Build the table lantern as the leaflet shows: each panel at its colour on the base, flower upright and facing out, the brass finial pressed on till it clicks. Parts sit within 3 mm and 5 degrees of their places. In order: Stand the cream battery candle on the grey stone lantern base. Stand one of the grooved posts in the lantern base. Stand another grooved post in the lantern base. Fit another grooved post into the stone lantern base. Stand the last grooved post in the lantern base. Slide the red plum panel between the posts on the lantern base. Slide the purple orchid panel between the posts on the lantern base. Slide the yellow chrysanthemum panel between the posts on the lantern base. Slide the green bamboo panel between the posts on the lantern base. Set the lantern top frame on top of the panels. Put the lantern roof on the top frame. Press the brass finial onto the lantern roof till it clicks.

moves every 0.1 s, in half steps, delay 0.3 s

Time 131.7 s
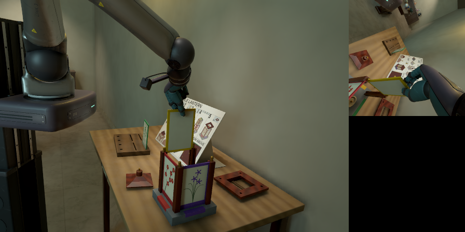C515 R507545435540588525457494590000t515540624i524553625m506554625r490543556l478541551e433451372

R498584499
R497594501
R497598501
R497600501500500500500
R497598501
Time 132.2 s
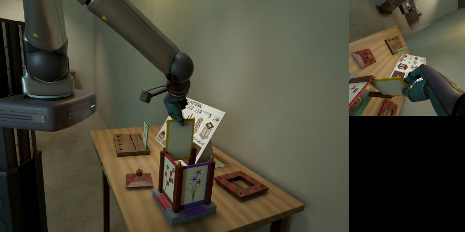C515 R507555435540588526457494590000t515540624i524553625m506554625r490543556l478541551e437456369

R497588501e541560483
R497576501e535550489
R497558501
R497540501
R497524501
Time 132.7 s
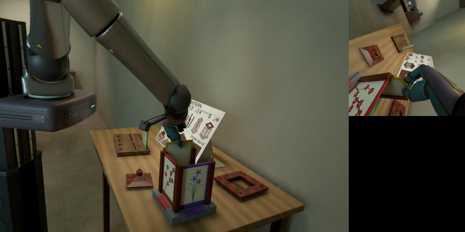C515 R507574435540588526457493590000t515540624i524553625m506554625r490543556l478541551e446469364

hold
hold
hold
R498498499t501510497i498494498m500496498
Rt500503499i499498499m500499499
